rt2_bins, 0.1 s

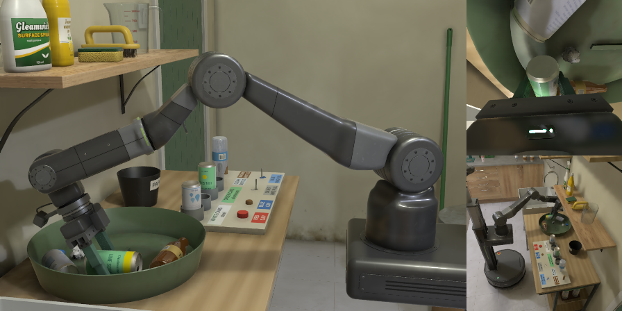R 653 197 57, -43 -3 -90, 8 -100 0, 51. Base. Camera 189 1131 538, 20 -95 -24, -98 -21 -1

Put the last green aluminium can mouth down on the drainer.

0 119 118 137 131 131 128 143 128 128 128
